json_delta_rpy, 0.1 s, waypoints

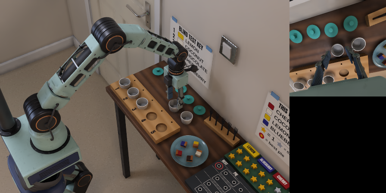R 588 -38 881, 1 0 -100, -1 -100 0, 60. Base. Camera -136 -929 2164, 36 57 -74, 83 -56 -2

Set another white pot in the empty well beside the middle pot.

{"arm": {"position": {"x": 0.4, "y": 0.7, "z": -14.7}, "rotation": {"roll": 0.0, "pitch": 0.1, "yaw": -0.5}}, "base": {"forward": 0.6, "left": -0.4, "turn_left": 0.0}}
